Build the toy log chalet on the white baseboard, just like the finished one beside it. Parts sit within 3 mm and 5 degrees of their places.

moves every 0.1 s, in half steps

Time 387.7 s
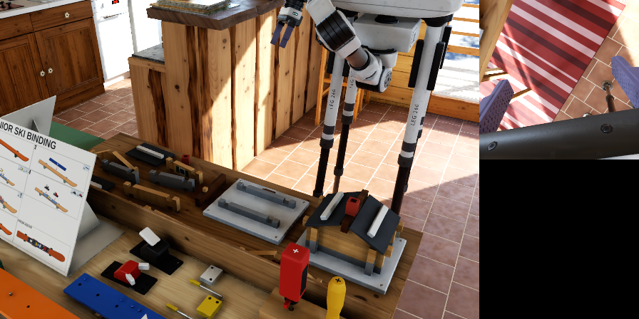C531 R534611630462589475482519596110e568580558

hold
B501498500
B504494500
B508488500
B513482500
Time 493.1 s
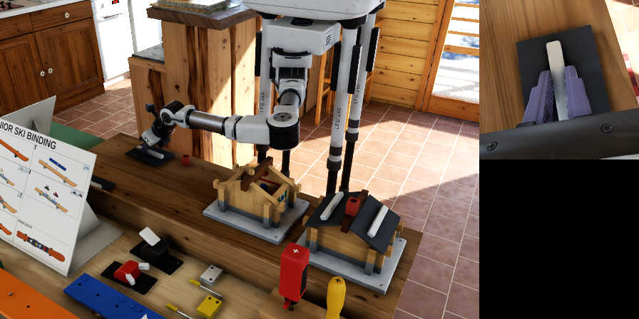C531 R417687574447577536557500582015e530638515

R501486499
R504470496
R517448486501492499500
R531436475503486497500
R550434457506478497500
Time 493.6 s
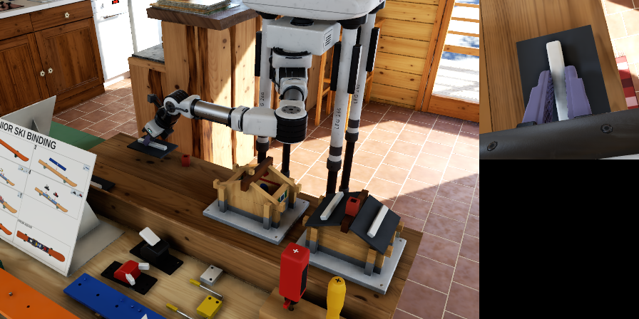C531 R422675570446577533551499586015e534633514

R564444442507472496500
R574454435509468497500
R577460435510466496500
R577464433510464496500
R578464431509464497500
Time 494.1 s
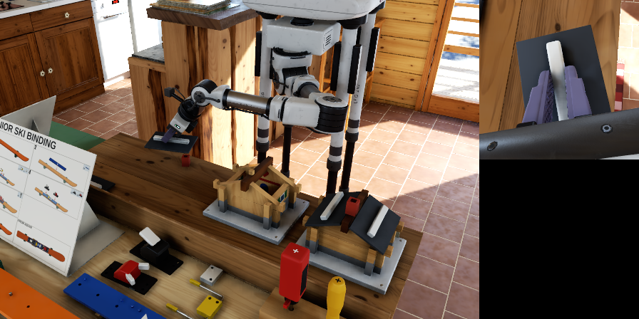C531 R442664553440577522522490597015e561626515

R578464431509466497500
R578464431510466499500
R578466431510466499500
R578466431508466500500
R578464431508466500500
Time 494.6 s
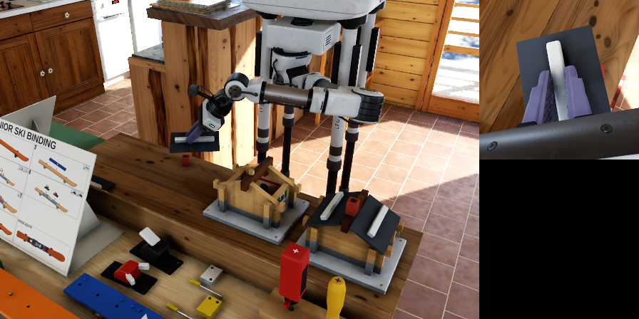C531 R463655535435576508491482598015e587624525

R578464431510464501500
R578464431510464501500
R578464431510466501500
R578464431508466503500
R580464430508466503500
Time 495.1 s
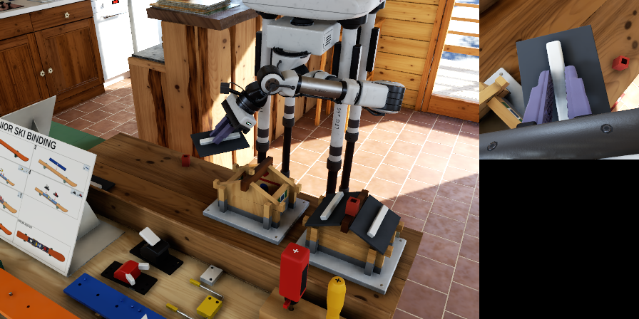C531 R483645516433574494461473588015e606623539

R580466430508464503500
R580468430507464504500
R581474431507464504500
R583482430508464506500
R581500428507464507500
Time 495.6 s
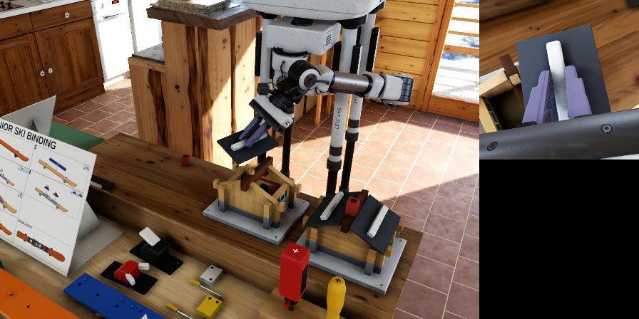C531 R505638498435572478437464569015e618623552

R580520430507466507500
R575536434506468506500
R568546444504470504500
R550554459501478504500
R530558476500488503500
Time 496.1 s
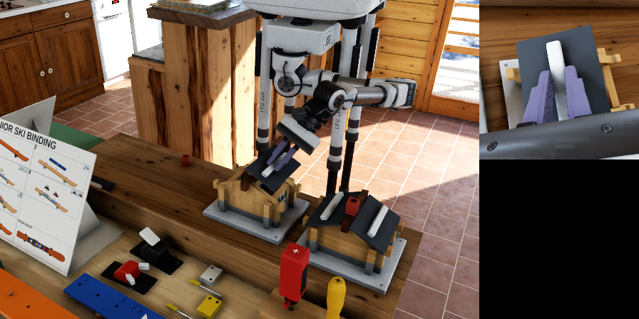C531 R521650483438570465424458550015e624629561

R511550489501494501500
R503534497
R500516500
hold
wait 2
R500502500
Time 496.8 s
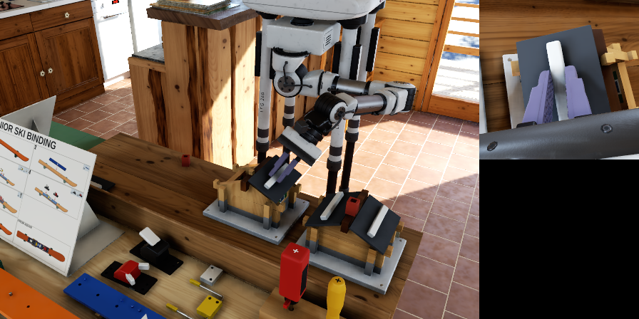C531 R522656482438570464423458548015e625633562

R500506500
R500508500497498500500
R500508500
R499508501
R497510500
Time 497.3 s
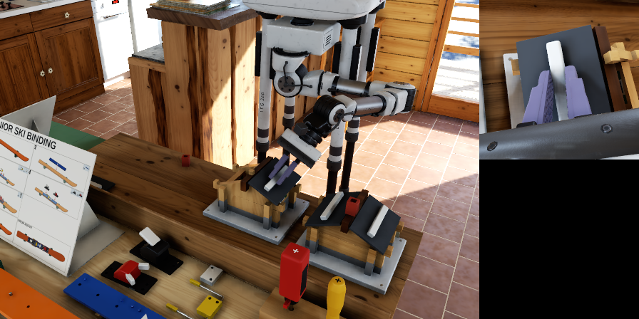C531 R522658482439570463423458548015e625634562

R497510500
R497510503
R497512503
R499512501
hold
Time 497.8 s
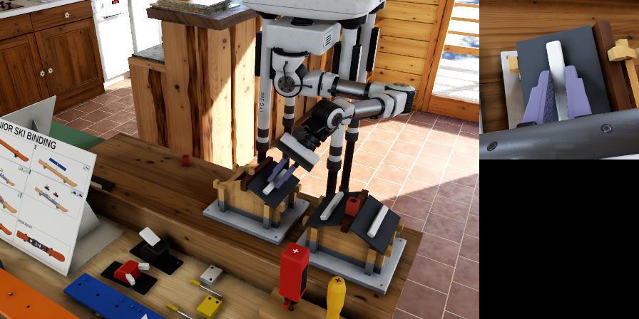C531 R522661482439570463423458548015e625635562

R500502500
hold
hold
R500502500500500500512
hold
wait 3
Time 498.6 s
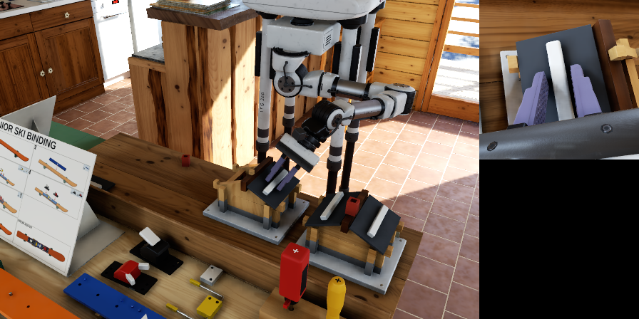C531 R522661482439570463423458548027e625635562

R500500500
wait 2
R503486497
R506470494
R500448497500504500500
R487436501500508497500
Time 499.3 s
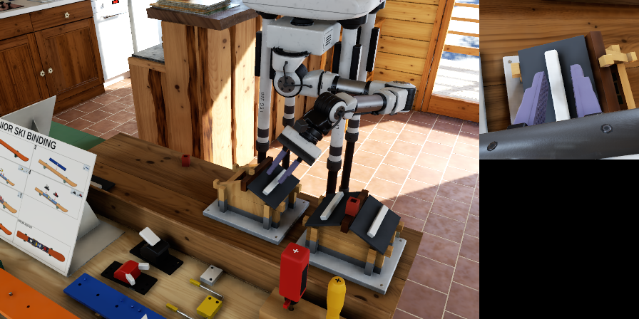C531 R522655482438570463424458549027e625633562

R457436511499514496500
R428446521496520496505
R409460528494526494500
R401472530494530494500
R397492532494532494500
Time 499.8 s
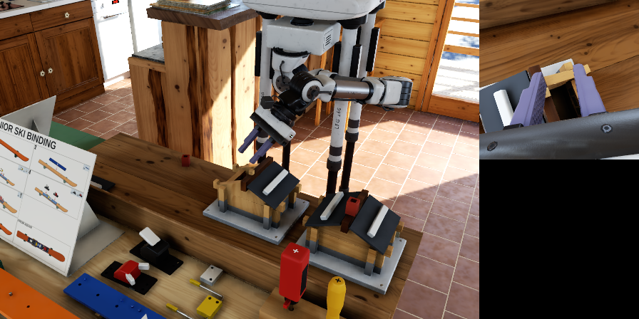C531 R504642488435572473433463564032e616624549

R395510530493532496500
R395520533493530496500
R397524532493530496500
R397524532492530497500
R398526530492532497500
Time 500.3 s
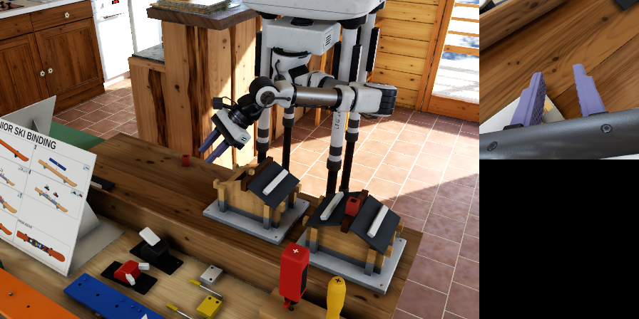C531 R476647496433573487452471583032e599623532

R397524532492532497500
R397524532492530497500
R398524533492530497500
R399524532493530499500
R398524530492530500500
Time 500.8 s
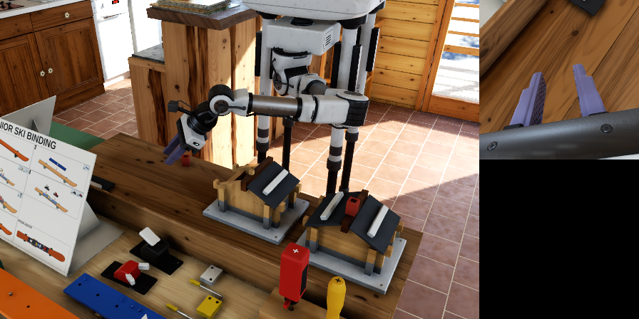C531 R446654506433575503480479596032e576624519

R398524530492530500500
R398524530492532500500
R398524530490532501500
R398524530490530501500
R399524532490530501500
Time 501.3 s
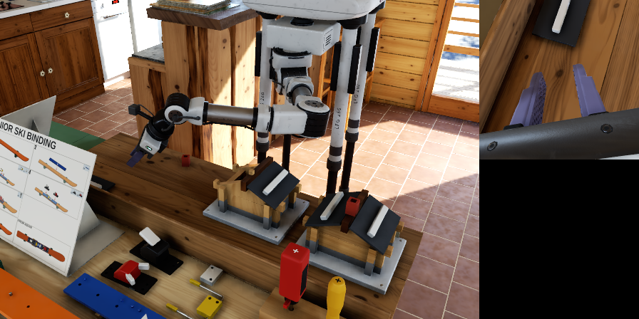C531 R419660514436575515508487599032e548629514

R399522532490530501500
R398524530491530503500
R398524530491530503500
R401524530491530503500
R402522529493530504500
